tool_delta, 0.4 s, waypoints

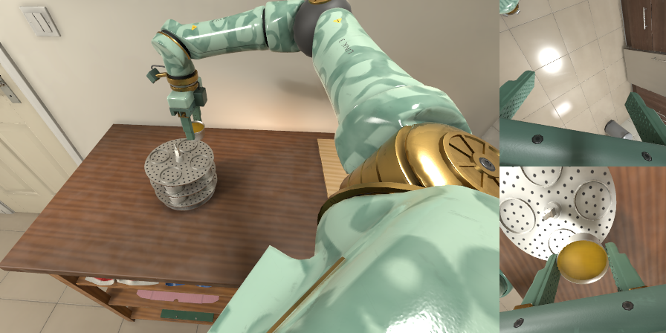R -150 377 512, 1 100 0, 15 0 99, 54. L -373 280 -64, -13 86 -50, -55 -48 -68, 110. Base. Head -53 46. Camera 608, 0 72 70, 100 0 0

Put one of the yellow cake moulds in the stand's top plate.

R578477491500500500494 L499501501500500500500 B500500500
